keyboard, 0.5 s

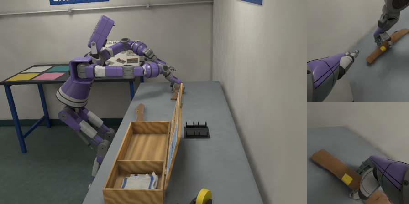R 141 751 2107, 0 100 6, 100 0 -1, 52, tips 15 13 125, 21 81 125, 4 80 125, -12 81 122. L 39 663 2325, 12 99 2, -95 11 28, 29, tips 56 -104 74, 27 -143 96, 5 -154 102, -18 -145 98. Base. Camera 1628, -2 37 93, 100 6 0

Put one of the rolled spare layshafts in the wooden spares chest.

R> a2 w10 x1 L> x1
